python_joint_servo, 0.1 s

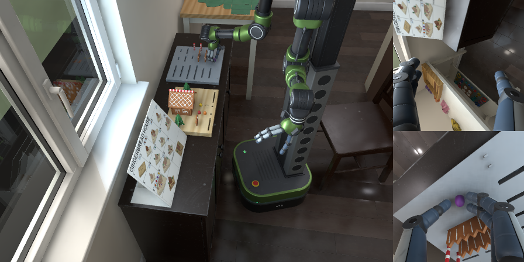R joints 40 -2 78 -40 -84 -74, 292 -488 839, 0 0 -100, 75 66 0, 26, tips 0 -22 145, 12 21 146, -12 21 146. L joints 71 -24 137 0 -105 -71, 250 448 1091, 68 10 -73, -74 8 -67, 126, tips 0 75 145, 12 -74 147, -12 -74 147. Torso joints 819. Base. Camera 631 1220 2161, -7 -65 -76, -98 17 -5
right.servo_j([0.692, -0.042, 1.359, -0.696, -1.474, -1.290])
right.gripper.move(0.026)
right.move_thumb(0.000, -0.022, 0.145)
right.move_index(0.012, 0.021, 0.146)
right.move_middle(-0.012, 0.021, 0.146)
left.servo_j([1.236, -0.419, 2.390, 0.000, -1.835, -1.236])
left.gripper.move(0.126)
left.move_thumb(0.000, 0.075, 0.145)
left.move_index(0.012, -0.074, 0.147)
left.move_middle(-0.012, -0.074, 0.147)
torso.move(0.819)
base.move(0.000, 0.000, 0.000)

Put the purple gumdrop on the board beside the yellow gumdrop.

right.servo_j([0.692, -0.041, 1.350, -0.697, -1.467, -1.284])
right.move_thumb(0.000, -0.022, 0.144)
right.move_index(0.012, 0.021, 0.147)
